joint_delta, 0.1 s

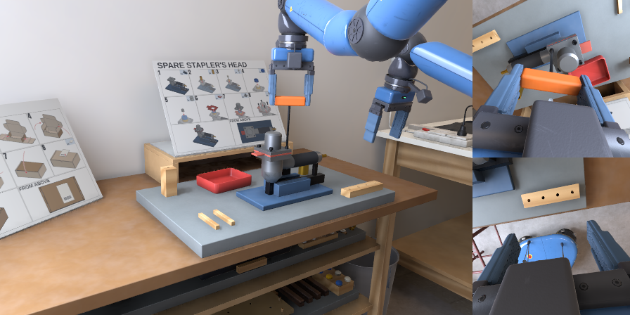R joints -7 9 103 -2 -101 8, 526 -169 202, 20 0 -98, -3 -100 0, 94. L joints -16 42 67 0 -109 162, 643 53 290, 0 0 -100, 56 83 0, 75. Torso joints 845. Base. Camera -102 741 419, 79 -56 -27, -58 -82 2

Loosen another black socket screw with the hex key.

R500499500500500500500 L500503501501495259490 B500500500
